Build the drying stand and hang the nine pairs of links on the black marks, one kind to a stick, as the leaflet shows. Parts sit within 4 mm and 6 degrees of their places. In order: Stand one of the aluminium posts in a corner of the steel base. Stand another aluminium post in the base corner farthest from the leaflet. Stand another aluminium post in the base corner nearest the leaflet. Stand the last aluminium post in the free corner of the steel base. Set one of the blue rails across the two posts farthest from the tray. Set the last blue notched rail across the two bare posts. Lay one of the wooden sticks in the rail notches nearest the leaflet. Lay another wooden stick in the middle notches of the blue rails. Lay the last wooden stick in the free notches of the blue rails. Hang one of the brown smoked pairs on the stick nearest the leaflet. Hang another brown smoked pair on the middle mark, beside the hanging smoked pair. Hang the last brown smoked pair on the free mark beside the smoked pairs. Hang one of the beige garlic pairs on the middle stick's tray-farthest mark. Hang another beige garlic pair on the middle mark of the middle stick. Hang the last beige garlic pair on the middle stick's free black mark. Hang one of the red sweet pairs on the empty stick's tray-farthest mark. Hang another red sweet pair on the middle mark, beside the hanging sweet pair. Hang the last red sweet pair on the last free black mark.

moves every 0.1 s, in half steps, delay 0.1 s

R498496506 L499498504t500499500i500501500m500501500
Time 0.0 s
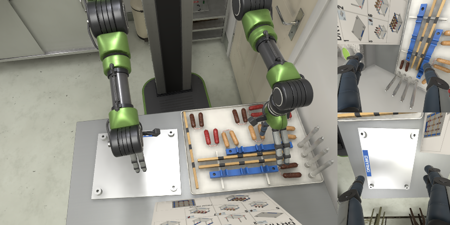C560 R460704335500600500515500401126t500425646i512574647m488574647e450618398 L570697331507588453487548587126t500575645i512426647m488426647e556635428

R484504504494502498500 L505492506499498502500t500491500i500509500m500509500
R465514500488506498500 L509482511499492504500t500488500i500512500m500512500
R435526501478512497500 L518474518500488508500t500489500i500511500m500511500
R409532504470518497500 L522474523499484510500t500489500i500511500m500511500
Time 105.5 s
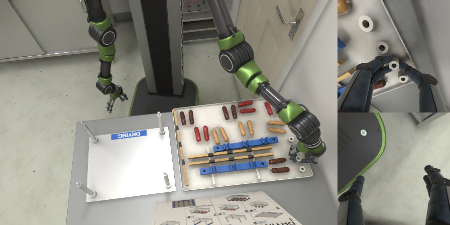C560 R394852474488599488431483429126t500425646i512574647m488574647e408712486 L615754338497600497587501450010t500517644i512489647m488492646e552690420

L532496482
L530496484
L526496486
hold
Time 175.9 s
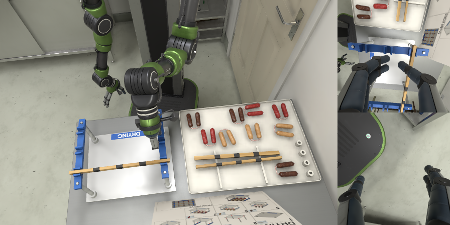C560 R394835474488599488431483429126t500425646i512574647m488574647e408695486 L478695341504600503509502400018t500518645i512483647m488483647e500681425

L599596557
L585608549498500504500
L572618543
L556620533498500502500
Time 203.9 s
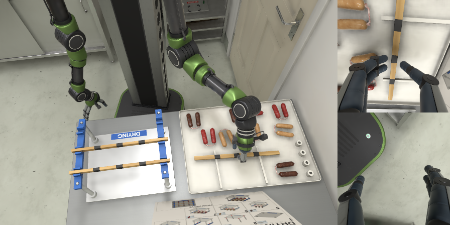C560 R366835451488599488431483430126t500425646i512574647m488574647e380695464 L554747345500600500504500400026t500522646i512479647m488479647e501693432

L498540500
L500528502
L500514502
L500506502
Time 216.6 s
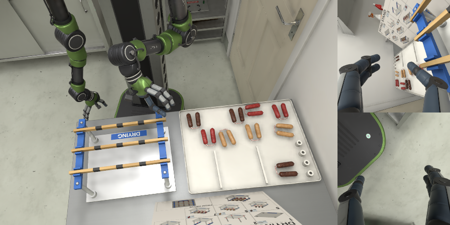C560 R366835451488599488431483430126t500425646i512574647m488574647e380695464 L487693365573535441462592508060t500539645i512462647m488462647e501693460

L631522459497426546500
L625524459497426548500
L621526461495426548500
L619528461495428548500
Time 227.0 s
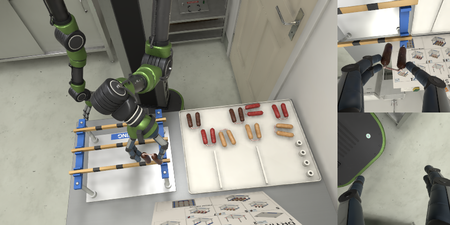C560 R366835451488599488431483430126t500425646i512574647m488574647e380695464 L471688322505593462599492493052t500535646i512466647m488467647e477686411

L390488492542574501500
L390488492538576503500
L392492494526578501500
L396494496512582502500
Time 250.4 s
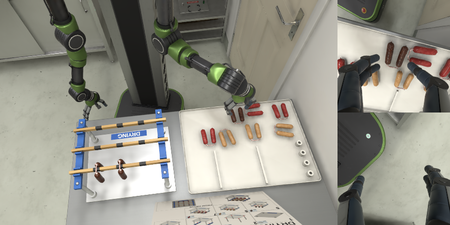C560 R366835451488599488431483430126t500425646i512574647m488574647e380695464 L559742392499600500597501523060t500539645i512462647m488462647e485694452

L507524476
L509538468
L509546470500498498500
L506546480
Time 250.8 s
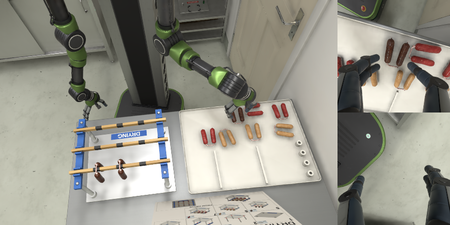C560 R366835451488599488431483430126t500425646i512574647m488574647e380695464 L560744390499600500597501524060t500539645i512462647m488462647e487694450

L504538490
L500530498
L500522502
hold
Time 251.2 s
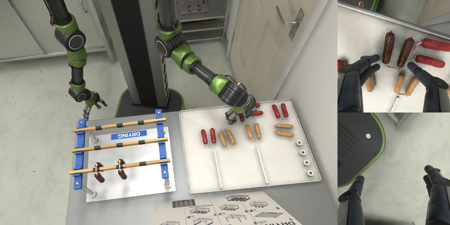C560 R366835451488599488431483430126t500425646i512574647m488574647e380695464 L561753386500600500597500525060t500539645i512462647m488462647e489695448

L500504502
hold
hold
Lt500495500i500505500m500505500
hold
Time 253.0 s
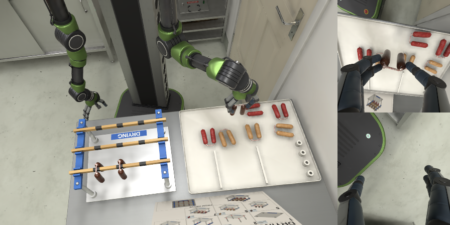C560 R366835451488599488431483430126t500425646i512574647m488574647e380695464 L554720382500600499599500511052t500535645i512465647m488468647e490695447

L386416428496554502500
L382424425496558502500
L378432423496560504500
L376440423496562504500
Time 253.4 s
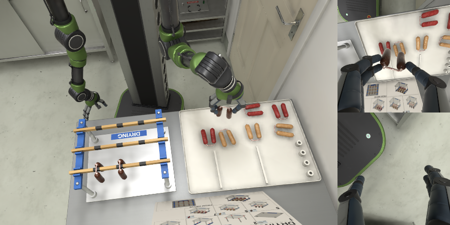C560 R366835451488599488431483430126t500425646i512574647m488574647e380695464 L536705370500600497598500481052t500535645i512465647m488468647e492694443

L374444421496562506500
L374448421496564504500
L372452419496564506500
L370458419496562506500
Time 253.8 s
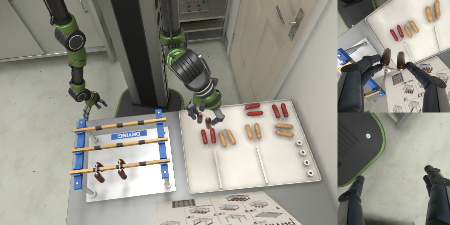C560 R366835451488599488431483430126t500425646i512574647m488574647e380695464 L515695356497600497585500447052t500535645i512465647m488468647e492694434

L368462417496560506500
L368468417496558506500
L368472417498556504500
L372482419498550504500
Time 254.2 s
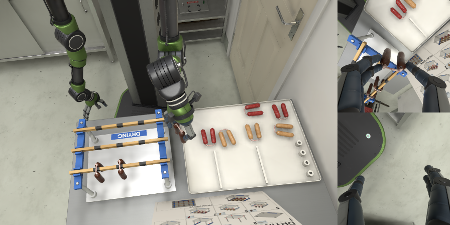C560 R366835451488599488431483430126t500425646i512574647m488574647e380695464 L493689342494600497560501420052t500535645i512465647m488468647e489691421

L380490425498542504500
L395502434498534506500
L413512446498528504500
L435520459498520504500
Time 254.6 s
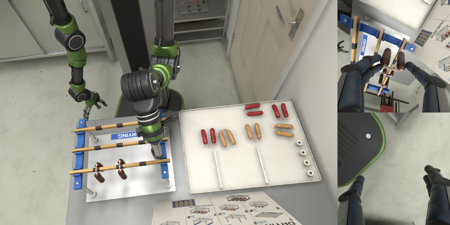C560 R366835451488599488431483430126t500425646i512574647m488574647e380695464 L472687329491600499537502407052t500535645i512465647m488468647e483687410

L459528475498514502500
L478524486498508502500
hold
hold
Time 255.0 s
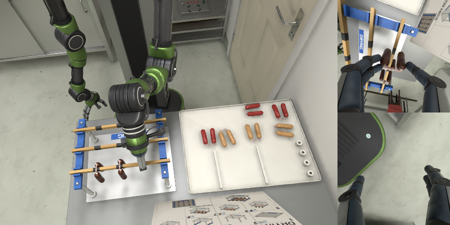C560 R366835451488599488431483430126t500425646i512574647m488574647e380695464 L463691323490600499528502404052t500535645i512465647m488468647e481686408

hold
L500500502
hold
hold
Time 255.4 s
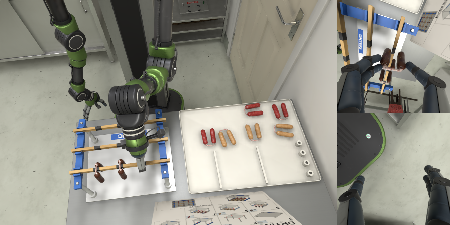C560 R366835451488599488430483430126t500425646i512574647m488574647e380695464 L463692323490599499527502404052t500535645i512465647m488468647e481686408

hold
hold
hold
L504514504502500506500
L506532506502500512500
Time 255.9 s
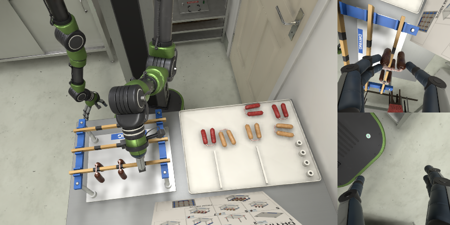C560 R366835451488599488431483430126t500425646i512574647m488574647e380695464 L463692323490599499527502404052t500535645i512465647m488468647e481686408

L506556506
L504570504
L502572504
L500566502
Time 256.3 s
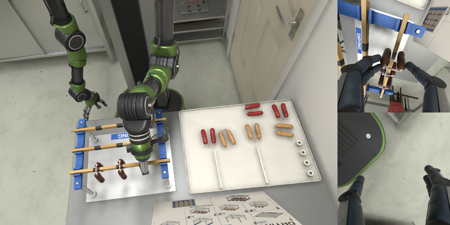C560 R366835451488599488431483430126t500425646i512574647m488574647e380695464 L463701323485599500527504404052t500535645i512465647m488468647e483688413

L500552502
L500540502
L500526502
L500518502
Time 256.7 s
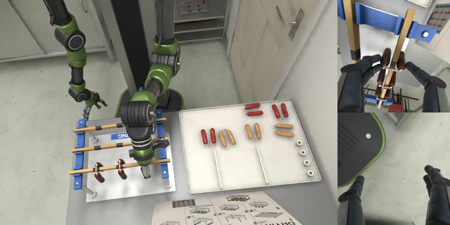C560 R366835451488599488431483430126t500425646i512574647m488574647e380695464 L463711323485599500527504404052t500535645i512465647m488468647e484690417

L500510502
hold
hold
hold
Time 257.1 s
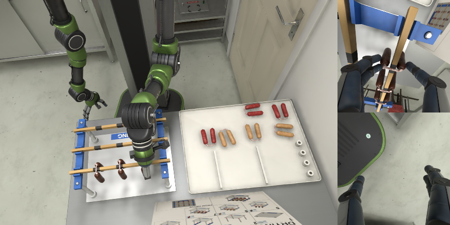C560 R366835451488599488431483430126t500425646i512574647m488574647e380695464 L463713323485599500527504404052t500535645i512465647m488468647e484690418

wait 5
Lt500499500i500501500
Lt500499500i500501500
Lt500502500i500498500m500498500
Lt500503500i500497500m500497500
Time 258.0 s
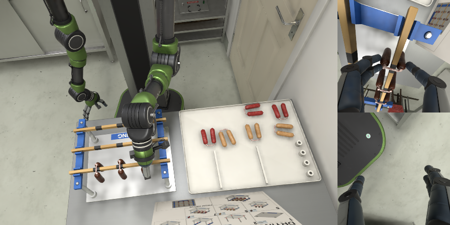C560 R366835451488599488431483430126t500425646i512574647m488574647e380695464 L463713323485599500527504404052t500535645i512465647m488468647e484690418

Lt500504500i500496500m500496500
Li500498500m500495500
hold
hold
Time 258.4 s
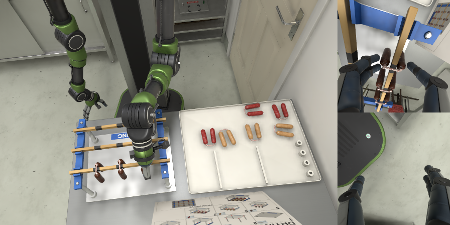C560 R366835451488599488431483430126t500425646i512574647m488574647e380695464 L463712323485599500527504404059t500538645i512462647m488464647e484690418

L500488502m500499500
L502466502
L514444508500494500500
L538432515500484500500
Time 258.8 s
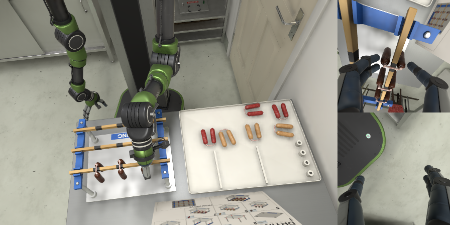C560 R366835451488599488431483430126t500425646i512574647m488574647e380695464 L463711323485599500527504404060t500539645i512462647m488462647e484690417

L573440528500472500500
L607462540502460498500
L629486549502450496500
L639504553502442496500
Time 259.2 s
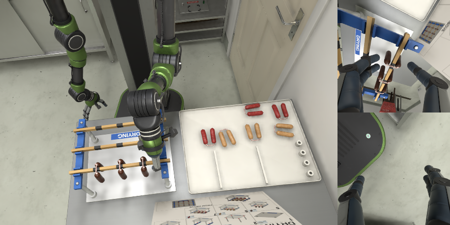C560 R366835451488599488431483430126t500425646i512574647m488574647e380695464 L473701327485599497540504408060t500539645i512462647m488462647e486690417

L641514555502434496500
L641520555504430496500
L641524555504426494500
L641526553506422494500
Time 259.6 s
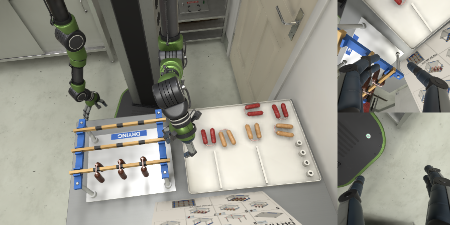C560 R366835451488599488431483430126t500425646i512574647m488574647e380695464 L494702334487599494567504426060t500539645i512462647m488462647e491692425

L641530553506420494500
L639532551506418494500
L637534551506418496500
L635536551506418496500
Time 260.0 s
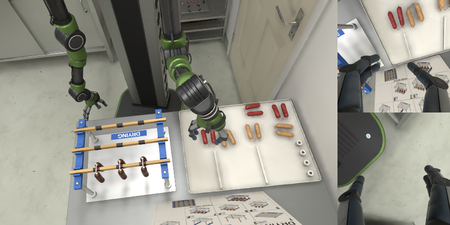C560 R366835451488599488431483430126t500425646i512574647m488574647e380695464 L519706343493599492593504463060t500539645i512462647m488462647e494693428

L635538551506416496500
L635538551506416496500
L635540549506418498500
L635544551506420498500
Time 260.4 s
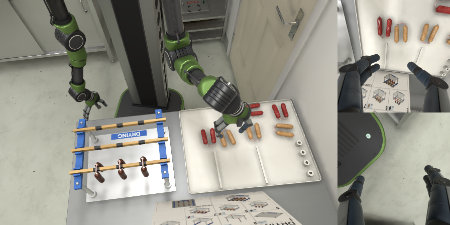C560 R366835451488599488431483430126t500425646i512574647m488574647e380695464 L542713352498600493599503511060t500539645i512462647m488462647e498692426

L637546551506420500500
L637548551506422500500
L635550551506426500500
L631554549506432500500
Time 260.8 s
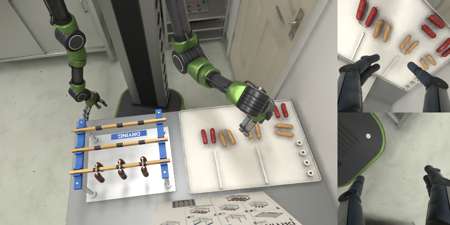C560 R366835451488599488431483430126t500425646i512574647m488574647e380695464 L568721361500600496579502561060t500539645i512462647m488462647e508689421

L623554547504440500500
L611554544504448500500
L595552538502458500500
L575550530502466500500
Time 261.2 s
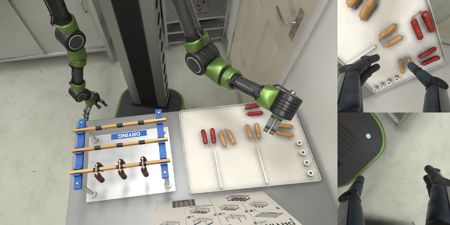C560 R366834451488599488431483430126t500425646i512574647m488574647e380695464 L588730368500600499554501584060t500539645i512462647m488462647e521684416

L552546521500476500500
L532538513500484500500
L516526508500490498500
L506514506
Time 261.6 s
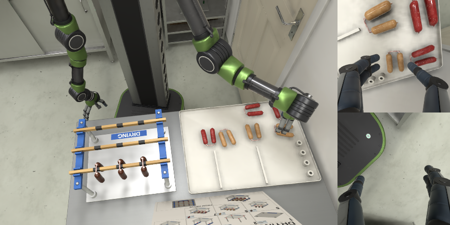C560 R366834451488599488431483430126t500425646i512574647m488574647e380695464 L601740373499600500536500593060t500539645i512462647m488462647e530679413

L500504504
hold
hold
hold
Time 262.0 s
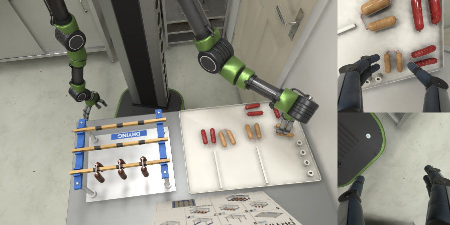C560 R366834451488599488431483430126t500425646i512574647m488574647e380695464 L602742374500600500533500594060t500539645i512462647m488462647e531678413

hold
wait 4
L500520498
L502542496498502500500
L500556496
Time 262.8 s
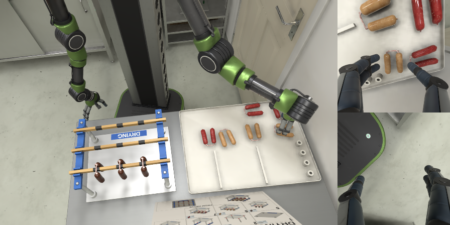C560 R366834451488599488431483430126t500425646i512574647m488574647e380695464 L602743374500600500534500594060t500539645i512462647m488462647e531678412

L500554500
L498542502
L498530502
L498516502
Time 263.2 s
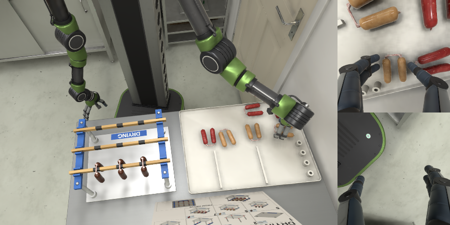C560 R366834451488599488431483430126t500425646i512574647m488574647e380695464 L602753373499600500534500594060t500539645i512462647m488462647e532677411

hold
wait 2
Lt500496500i500504500m500504500
Lt500495500i500505500m500505500
Lt500495500i500505500m500505500
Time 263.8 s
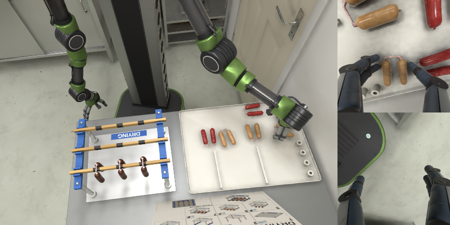C560 R366834451488599488431483430126t500425646i512574647m488574647e380695464 L602754373500600500534500594060t500539645i512462647m488462647e533676411

Lt500495500i500506500m500505500
Lt500499500i500501500m500501500
hold
L500490502
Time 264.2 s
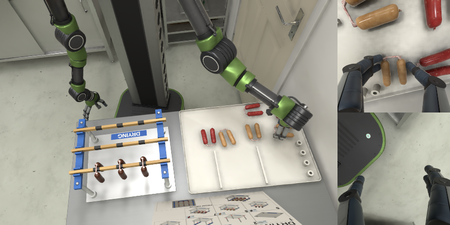C560 R366834451488599488431483430126t500425646i512574647m488574647e380695464 L602754373500600500534500594051t500535646i512468647m488465647e533676411

L500448502
L498400502500502500500t500498499i500501499m500503499
L490360500500508500500
L474348499500516500500t500498500
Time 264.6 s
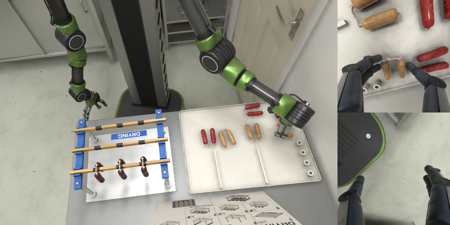C560 R366834451488599488431483430126t500425646i512574647m488574647e380695464 L603750373500600500534500594053t500535646i512467647m488465647e531678412

L442358491500532498500
L408378484498546494500
L378400481498558492500
L362416479498564490500
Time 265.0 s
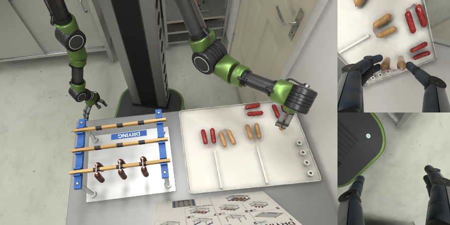C560 R366834451488599488431483430126t500425646i512574647m488574647e380695464 L595723371502600499549500587051t500535645i512468646m488465646e524683415

L353428477500568492500
L351434477504570496500
L349442475506572498500
L347446475506572500500
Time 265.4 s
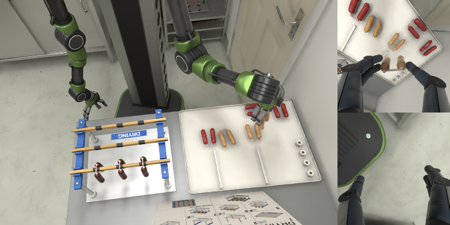C560 R366835451488599488431483430126t500425646i512574647m488574647e380695464 L574711367506600497575498566051t500535646i512468646m488465646e508690422

L345452473506574500500
L345454473506576502500
L343458473506578502500
L343460473506578504500
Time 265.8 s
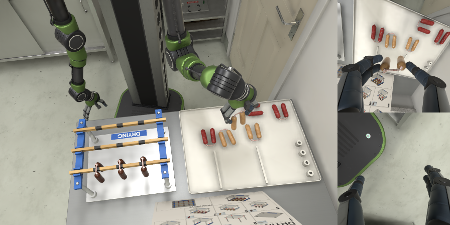C560 R366835451488599488431483430126t500425646i512574647m488574647e380695464 L545701362506600498597495523051t500535646i512468646m488465646e498692427

L343462473508578504500
L343466473508580502500
L341468471508580502500
L341470471508580502500
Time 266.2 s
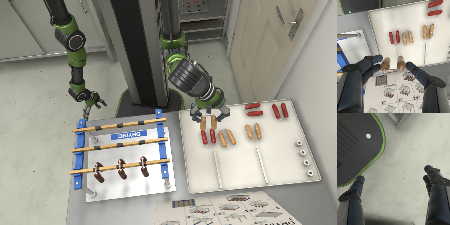C560 R366835451488599488431483430126t500425646i512574647m488574647e380695464 L518695357505600500597495477051t500535646i512468646m488465646e492693429

L339470471508580504500
L339472471508578504500
L339476471508576504500
L339478471508574502500
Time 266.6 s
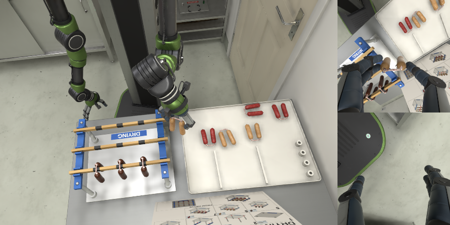C560 R366835451488599488431483430126t500425646i512574647m488574647e380695464 L491690352505600503576498436051t500535646i512468646m488465646e486692425

L339480471506572500500
L337482472504570500500
L337488474502568500500
L339492473500564500500
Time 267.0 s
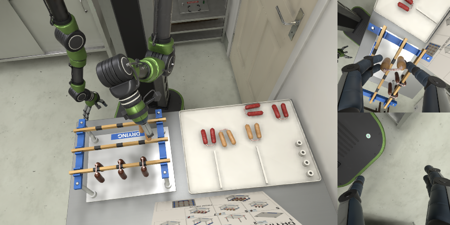C560 R366835451488599488431483430126t500425646i512574647m488574647e380695464 L464687347508600505543501410051t500535646i512468646m488465646e478689418

L349498475500556500500
L361502477500548500500
L382510481500538502500
L404516484500530502500
